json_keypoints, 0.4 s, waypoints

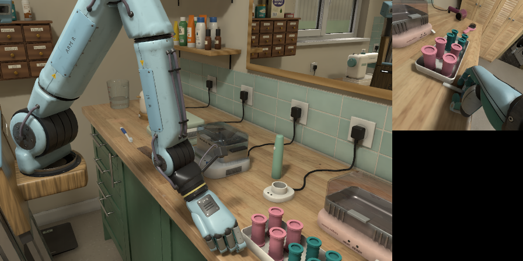R 526 -436 -4, 33 0 -95, -1 -100 0, 13, tips 17 27 106, 18 67 108, 6 43 75, -10 40 67, -21 39 60. Camera 162 -920 483, 47 82 -34, 87 -50 0
{"arm": {"points": [487.4, -435.7, 109.5, 526.6, -419.7, -3.9, 526.4, -452.3, -3.9], "thumb": [17.2, 27.4, 106.0], "index": [17.7, 67.0, 107.8], "middle": [6.0, 43.2, 74.6], "ring": [-10.1, 40.4, 66.5], "little": [-21.5, 38.8, 59.9]}}

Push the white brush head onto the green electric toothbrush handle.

{"arm": {"points": [487.1, -435.4, 108.6, 526.3, -422.1, -4.8, 526.1, -449.2, -4.8], "thumb": [17.3, 31.5, 105.9], "index": [17.2, 61.9, 107.5], "middle": [5.9, 43.2, 74.9], "ring": [-10.1, 40.8, 66.5], "little": [-21.1, 38.8, 60.3]}}
